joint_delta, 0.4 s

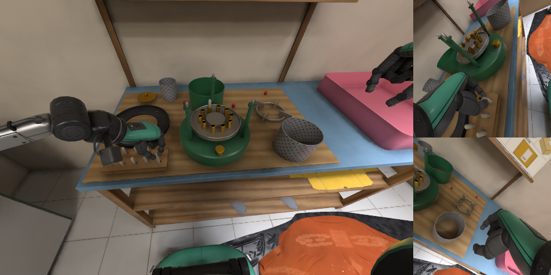R joints -9 74 56 119 82 -95 16, 401 -431 272, -1 0 -100, 100 -1 -1, 24, tips 15 20 125, 15 73 126, 7 43 74, -10 40 66, -21 39 59. L joints 86 68 -85 131 75 -52 13, 416 115 77, 0 0 -100, -61 79 0, 0, tips 15 -37 124, 16 -56 125, 6 -44 72, -10 -41 64, -21 -40 57. Torso joints 219. Base. Head -6 40. Camera 149 -6 446, 65 -8 -75, -10 -100 2

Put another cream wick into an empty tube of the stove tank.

R500500500500500500500499t500500500i500500500m500500500r500500500l500500500 L580483581513571388589500t501490497i502509497m500500497r500500497l501499498 B500500500 E500500
